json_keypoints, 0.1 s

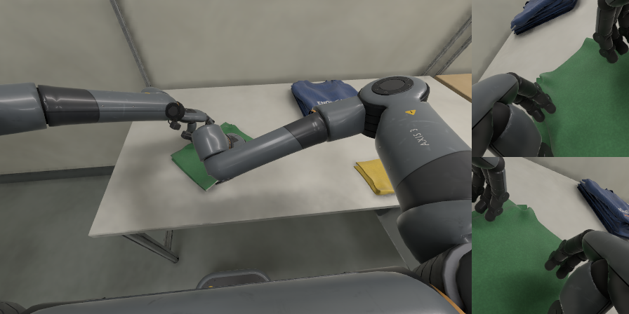R 514 -16 874, 7 5 -100, 77 -64 3, 62, tips 17 8 124, 27 86 125, 6 86 124, -16 86 121. L 623 81 872, -4 -6 -100, -57 82 -3, 62, tips 17 -8 124, 27 -86 124, 6 -86 125, -16 -87 121. Base. Head -5 52. Camera 125 -6 1365, 61 -5 -79, -9 -100 0
{"right": {"points": [505.1, -21.1, 993.3, 482.7, 10.7, 872.6, 545.4, -41.9, 874.9], "thumb": [16.6, 7.7, 123.6], "index": [27.1, 86.0, 124.7], "middle": [5.6, 86.0, 124.4], "ring": [-16.1, 86.0, 121.2]}, "left": {"points": [628.5, 88.1, 991.2, 599.8, 113.9, 870.5, 646.5, 47.1, 872.7], "thumb": [16.9, -7.7, 123.8], "index": [27.1, -85.7, 124.4], "middle": [5.6, -85.8, 124.8], "ring": [-16.1, -86.5, 121.3]}, "base": [0.0, 0.0, 0.000], "head": [-0.086, 0.908]}

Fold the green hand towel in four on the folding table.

{"right": {"points": [505.2, -21.4, 979.8, 482.7, 10.6, 859.1, 545.6, -42.2, 861.4], "thumb": [16.7, 7.6, 123.6], "index": [26.9, 86.5, 124.7], "middle": [5.6, 86.2, 124.4], "ring": [-15.9, 85.9, 121.2]}, "left": {"points": [629.2, 87.1, 978.4, 600.4, 113.9, 857.9, 647.2, 47.1, 859.5], "thumb": [17.0, -7.7, 123.8], "index": [26.9, -85.6, 124.4], "middle": [5.6, -86.0, 124.8], "ring": [-15.9, -86.7, 121.3]}}
